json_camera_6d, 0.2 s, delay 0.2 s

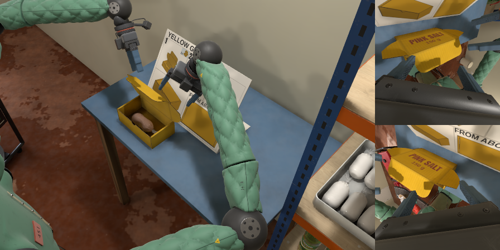R -40 -103 1206, -48 49 73, 84 49 22, 100. L -178 -201 1253, 26 93 26, 31 17 -94, 100. Base. Camera 1042, -1 -67 -75
{"right": {"position": [-0.040, -0.103, 1.206], "rotation": [0.249, -0.721, 0.646, 0.843, 0.490, 0.222], "gripper": 0.100}, "left": {"position": [-0.178, -0.201, 1.253], "rotation": [0.917, -0.319, 0.241, 0.306, 0.172, -0.936], "gripper": 0.100}, "base": [0.000, 0.000, 0.000]}

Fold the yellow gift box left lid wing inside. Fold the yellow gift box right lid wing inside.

{"right": {"position": [-0.056, -0.103, 1.222], "rotation": [0.249, -0.721, 0.646, 0.843, 0.490, 0.222], "gripper": 0.100}, "left": {"position": [-0.188, -0.205, 1.312], "rotation": [0.977, -0.169, 0.129, 0.175, 0.294, -0.940], "gripper": 0.100}, "base": [0.000, 0.000, 0.000]}
